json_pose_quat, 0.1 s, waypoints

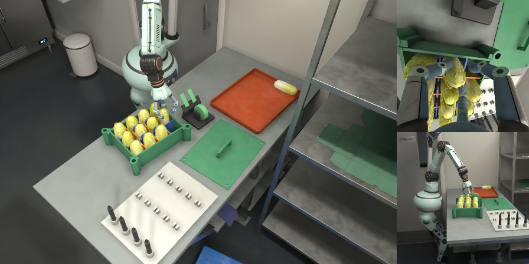R 357 -318 133, 24 3 -97, 87 -44 20, 44, tips 0 -32 147, 18 10 143, -32 18 147. Base. Camera 1125 -1050 1152, -42 53 -74, 78 63 1
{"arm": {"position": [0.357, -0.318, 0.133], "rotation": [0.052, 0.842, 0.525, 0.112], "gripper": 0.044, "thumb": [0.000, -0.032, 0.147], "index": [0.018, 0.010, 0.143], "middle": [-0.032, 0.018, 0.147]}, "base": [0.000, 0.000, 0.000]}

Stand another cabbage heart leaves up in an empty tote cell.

{"arm": {"position": [0.357, -0.318, 0.120], "rotation": [0.051, 0.841, 0.525, 0.116], "gripper": 0.029, "thumb": [0.001, -0.023, 0.144], "middle": [-0.023, 0.006, 0.143]}}
